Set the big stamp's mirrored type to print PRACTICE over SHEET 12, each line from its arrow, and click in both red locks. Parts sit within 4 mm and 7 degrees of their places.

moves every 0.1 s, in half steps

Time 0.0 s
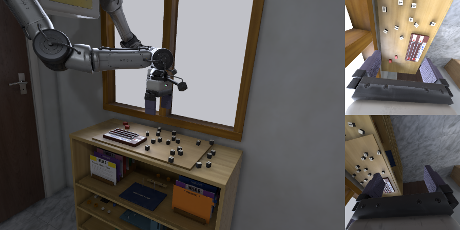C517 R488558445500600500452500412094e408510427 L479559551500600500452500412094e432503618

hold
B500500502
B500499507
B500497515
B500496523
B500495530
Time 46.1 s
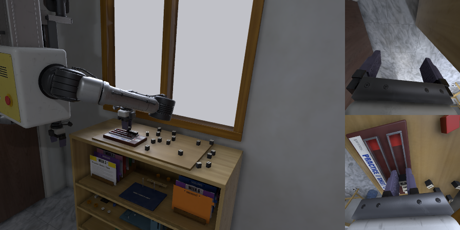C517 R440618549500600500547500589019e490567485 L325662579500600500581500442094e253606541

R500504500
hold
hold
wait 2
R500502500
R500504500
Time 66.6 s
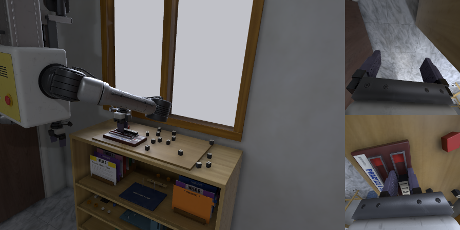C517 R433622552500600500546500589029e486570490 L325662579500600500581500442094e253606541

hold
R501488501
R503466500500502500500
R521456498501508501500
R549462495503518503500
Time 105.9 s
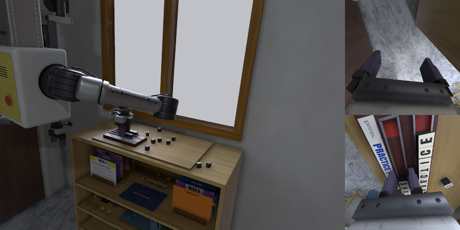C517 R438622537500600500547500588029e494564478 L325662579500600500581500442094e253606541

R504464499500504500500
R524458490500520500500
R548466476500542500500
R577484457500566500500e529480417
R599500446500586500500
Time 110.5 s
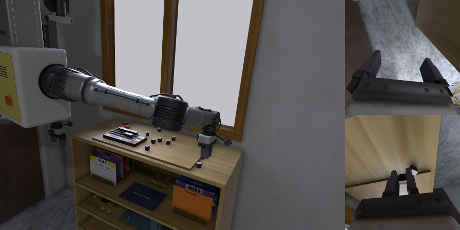C517 R541619483500600500453500412019e498551417 L325662579500600500581500442094e253606541

R388488559500406500500
R387490560499404501500
R387490560500404503500e506502520
R387490560500404503500e509502531
R387488560499404501500e511504541
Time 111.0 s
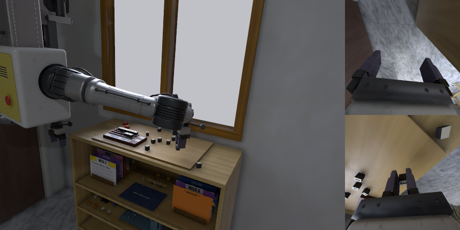C517 R511616498500600500537500407019e499551420 L325662579500600500581500442094e253606541

R387488560500404500500
R387488560500404500500
R387490560500404500500
R387490560499406501500
R388490562499406501500
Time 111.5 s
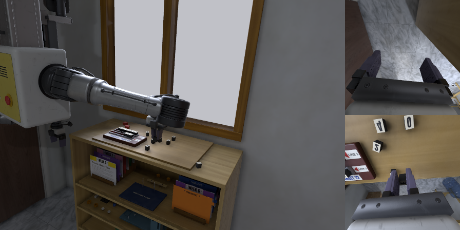C517 R481613514501600500595499469019e501555436 L325662579500600500581500442094e253606541

R388488562500404503500e502510596
R388488559501404501500e496508602
R388488559500404500500e491510608
R388490559500404500500e481506618
R391490559500410500500
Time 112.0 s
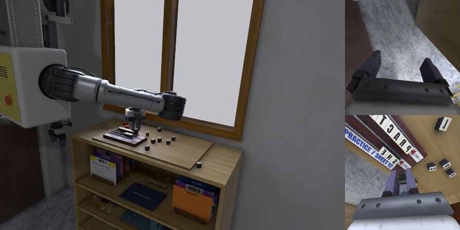C517 R452610530500600500584500554019e500558464 L325662579500600500581500442094e253606541

R398494554500414500500
R423508540500434500500
R452524524500458503500
R479536510500480503500
R494538503500494500500
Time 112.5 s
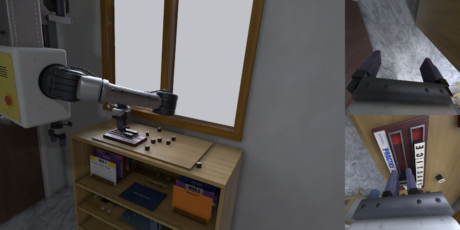C517 R434614539500600500547500588019e493561482 L324662579500600500581500442094e253606541

R499530501
R500516500
R500506500
hold
hold
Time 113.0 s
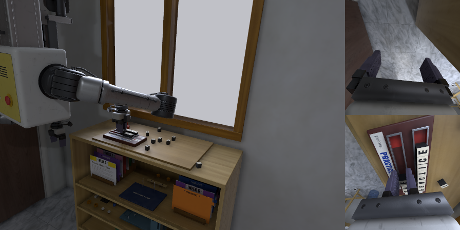C517 R434618539500600500547500588019e492563482 L325662579500600500581500442094e253606541

R500500500
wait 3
R500502500
R500504500
R500508500
R500510500
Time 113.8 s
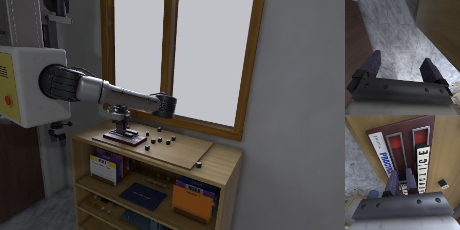C517 R434619539500600500547500588019e492564482 L325662579500600500581500442094e253606541

R503510497
R506510497
R507510496
hold
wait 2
R500502500500498500510
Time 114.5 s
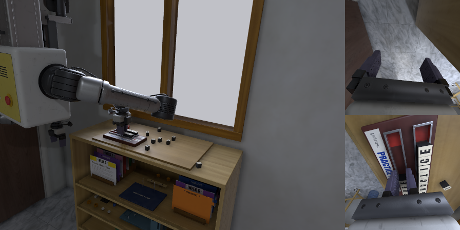C517 R435621539500600500547500588019e492565481 L325662579500600500581500442094e253606541

hold
R500502500500500500500
hold
hold
hold
R500488500
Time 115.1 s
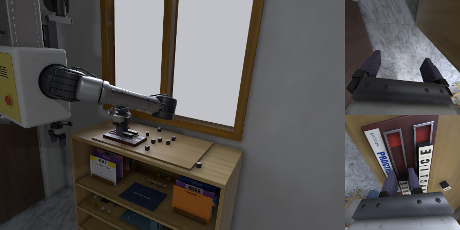C517 R435622539500600500546500589029e492565481 L325662579500600500581500442094e253606541

R501468501
R511458508503502503500
R532460522504508507500
R557472536506514511500
R579488551509518517500
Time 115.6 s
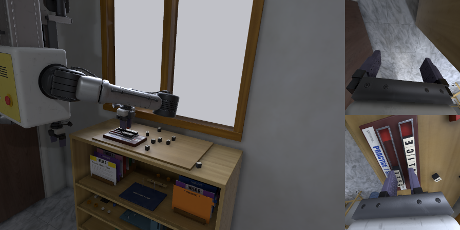C517 R441613543495600503551500586029e495561478 L324662579500600500581500442094e253606541

R592500560513520518500
R596502565513522518500e508498477
R597502566516522518500
R597502566516522518500
R596504565517522517500
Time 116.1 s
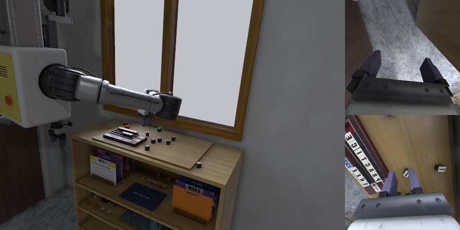C517 R466613559480597517566500575029e496561473 L325662579500600500581500442094e253606541

R595504566517522517500
R583508561516520512500
R565514551513518510500
R538524539510512507500
R512530525e491508521
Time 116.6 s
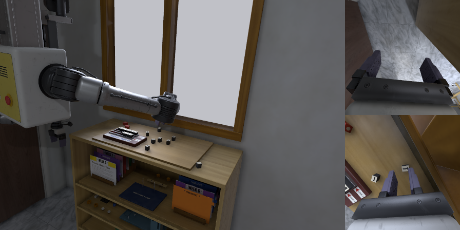C517 R486616573474591532578500563029e494566477 L325662579500600500581500442094e253606541

R497526514e493504516
R496514507e496506507
R497508503
R497504500
hold
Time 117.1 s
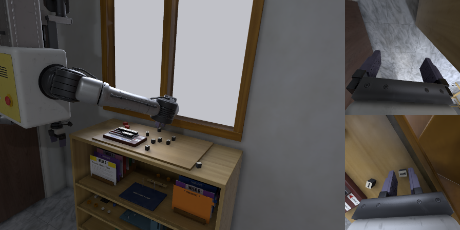C517 R485620575474591533578500563029e493567479 L325662579500600500581500442094e253606541

hold
hold
R500516500
R499530499
R499528499499502501500
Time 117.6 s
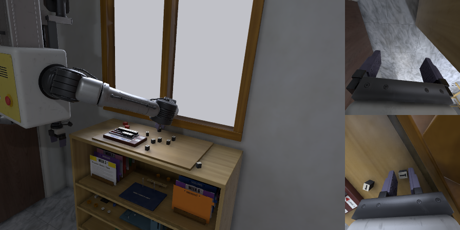C517 R485623575474591533578500563029e492569479 L325662579500600500581500442094e253606541

R500514500500502500471
hold
hold
hold
hold
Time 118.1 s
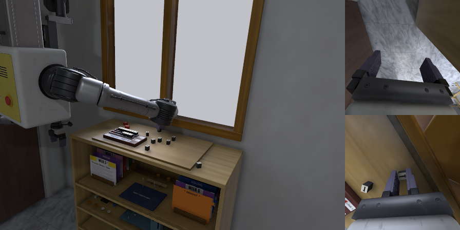C517 R485625575474591533578500562019e492569479 L325662579500600500581500442094e253606541

hold
R501496499
R499478499
R494460497500498500500
R477454486500494500500
R456460471499490501500
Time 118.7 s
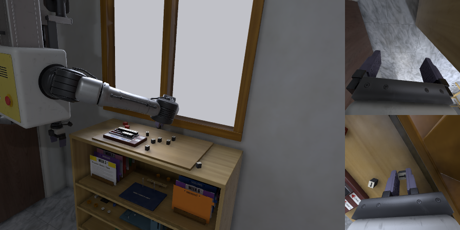C517 R483618574474591533577499564019e493567478 L325662579500600500581500442094e253606541

R427472455499484501500e516486466
R408484442500480500500e515490462
R398490438500478500500
R397490437500478503500
R397490437499478501500
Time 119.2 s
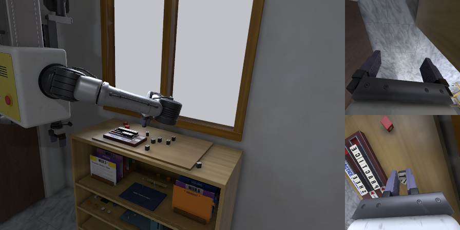C517 R460613560468591528565499576019e497565468 L325662579500600500581500442094e253606541

R398490436499476501500
R398490438499476501500e503500491
R400492440500478500500
R416502449500482500500
R436512460499486501500
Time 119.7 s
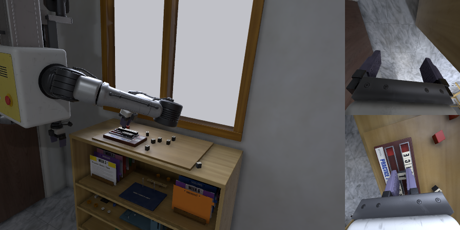C517 R435611544464591521550499587019e497566466 L325662579500600500581500442094e253606541

R463524478499492501500
R486528492
R497522500
R500512500
R500506500
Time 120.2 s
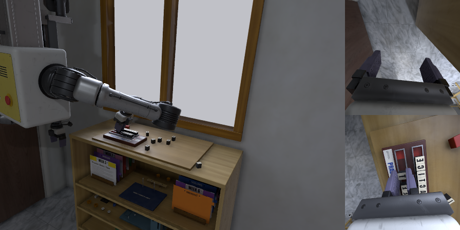C517 R430616541463591520547500588019e496570467 L325662579500600500581500442094e253606541

hold
hold
hold
R500502500500498500500
hold
R500506500
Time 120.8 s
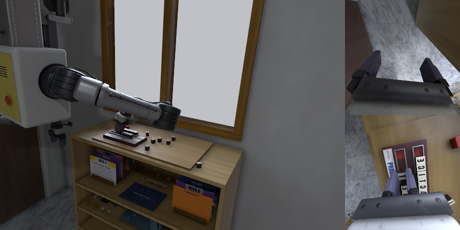C517 R430617541463591519546500589019e495570467 L324662579500600500581500442094e253606541

R500510500
R501512499
R504510499
R504510499
R504506499
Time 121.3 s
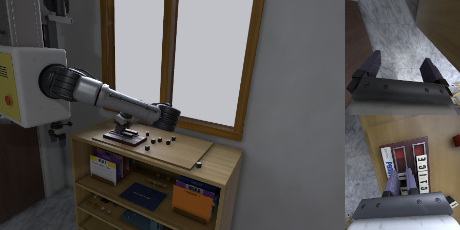C517 R430620541463591519546500589019e495571466 L325662579500600500581500442094e253606541

hold
hold
R500502500500500500510
hold
hold
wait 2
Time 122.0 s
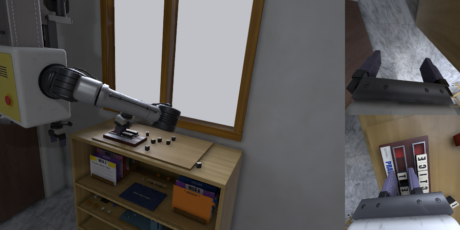C517 R431620541462591519546500589029e495571466 L325662579500600500581500442094e253606541

hold
R500498500500500500497
R500484500
R504464499500504500500
R520458488500520497500
R541466475499542496500
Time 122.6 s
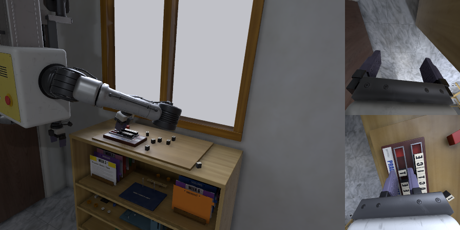C517 R432614540464591521551500586026e497569464 L324662580500600500581500442094e253606541

R566484458494568494500
R585502446491588495500
R595512442491598495500e511482405
R596512440489602495500
R598512439489602497500
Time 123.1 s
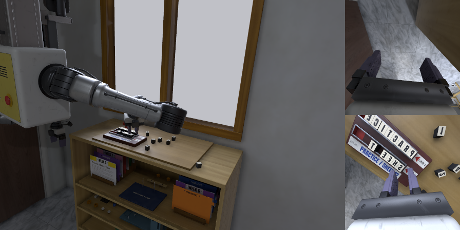C517 R454614527491594532597500526026e500564442 L324662579500600500581500442094e253606541

R598512441489602500500
R598514439487602502500
R596512440489602503500
R598512441490602504500
R596512440490602507500e496476455
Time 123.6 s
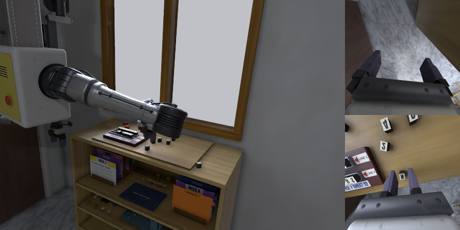C517 R479617511515597519578500438026e499560425 L324662579500600500581500442094e253606541

R598512439493604510500
R598512439493604510500
R598512439496602510500
R596512440499600510500
R596512440500600511500
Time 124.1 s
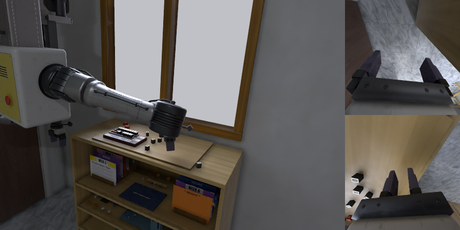C517 R505620495513599500496500400026e497555415 L324662579500600500581500442094e253606541

R596510440503602511500
R599512440504602510500
R598512441507602507500
R589512444507594507500
R578508450509582505500
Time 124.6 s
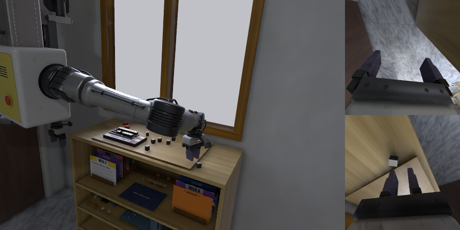C517 R528623480502600497423500436026e495553410 L325662579500600500581500442094e253606541

R552508466506554503500
R522506485503524500500
R503506500
hold
hold
